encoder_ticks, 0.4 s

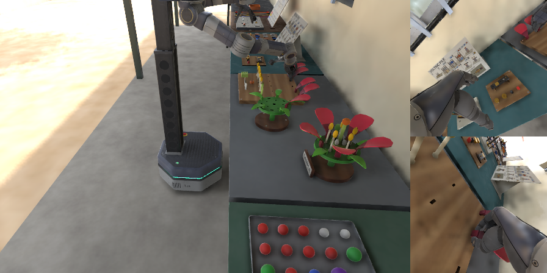R joints 20 67 -87 44 107 -46 -90, 652 -64 882, 37 0 -93, 0 100 0, 7, tips 15 30 124, 16 61 126, 7 44 74, -10 40 66, -21 40 60. L joints -17 99 82 123 -66 -102 -102, 370 372 1112, -1 0 -100, -100 0 1, 96, tips 15 12 123, 21 -106 124, 4 -106 125, -13 -107 122, -28 -104 102. Torso joints 649. Base. Camera 272 -1591 1519, -8 81 -58, 100 9 -2
2274,2810,1054,2549,3263,1528,1028,7,15,30,124,16,61,126,7,44,74,-10,40,66,-21,40,60,1855,3173,2976,3442,1295,892,888,96,15,12,123,21,-106,124,4,-106,125,-13,-107,122,-28,-104,102,649,0,0,2048

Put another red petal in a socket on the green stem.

2273,2810,1054,2548,3263,1528,1027,0,16,41,121,17,48,122,7,44,71,-10,40,63,-21,40,57,1855,3173,2976,3442,1295,892,888,96,15,12,123,21,-106,124,4,-106,125,-13,-107,122,-28,-104,102,649,0,0,2048
